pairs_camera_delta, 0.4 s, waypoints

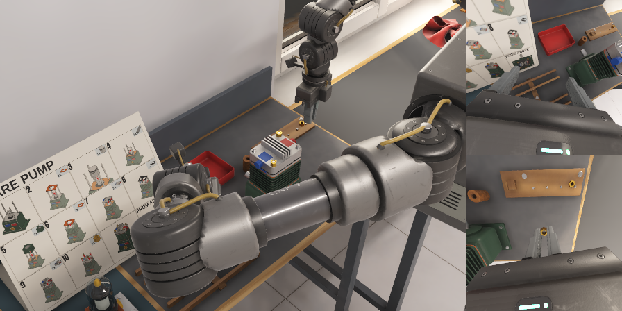R 207 -104 1600, -1 73 68, 57 -55 61, 12. L -95 84 1290, -10 11 99, 99 -10 11, 94. Camera 1128, 0 -74 -67

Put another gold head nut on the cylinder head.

R: position x=+20 y=+10 z=-85 rotation rx=+0.4 ry=-31.3 rz=-29.4 grip=-3 | L: position x=-1 y=+0 z=+0 rotation rx=+0.0 ry=+0.2 rz=+0.1
